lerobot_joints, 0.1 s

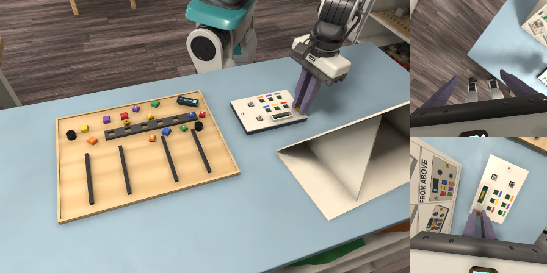R joints 106 -12 130 112 87 50 31, 350 -426 37, 0 0 -100, -82 57 0, 14. L joints 99 12 -87 88 99 -95 77, 441 0 234, 0 0 -100, 0 -100 0, 128. Torso joints 390. Base. Camera 342 -1037 552, -25 60 -76, 91 41 3
{"right_j1.pos": 106.2, "right_j2.pos": -11.6, "right_j3.pos": 130.3, "right_j4.pos": 112.3, "right_j5.pos": 87.2, "right_j6.pos": 50.2, "right_j7.pos": 31.0, "right_grip.pos": 11, "left_j1.pos": 98.9, "left_j2.pos": 12.0, "left_j3.pos": -86.9, "left_j4.pos": 88.2, "left_j5.pos": 98.6, "left_j6.pos": -95.2, "left_j7.pos": 76.9, "left_grip.pos": 100, "t1.pos": 389.5, "forward.pos": 0.0, "left.pos": 0.0, "turn_left.pos": 0.0}

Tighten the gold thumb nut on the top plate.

{"right_j1.pos": 106.0, "right_j2.pos": -11.7, "right_j3.pos": 130.2, "right_j4.pos": 112.3, "right_j5.pos": 87.4, "right_j6.pos": 50.5, "right_j7.pos": 37.0, "right_grip.pos": 0, "left_j1.pos": 98.9, "left_j2.pos": 12.0, "left_j3.pos": -86.9, "left_j4.pos": 88.2, "left_j5.pos": 98.6, "left_j6.pos": -95.2, "left_j7.pos": 76.9, "left_grip.pos": 100, "t1.pos": 389.5, "forward.pos": -0.3, "left.pos": 0.1, "turn_left.pos": 0.0}
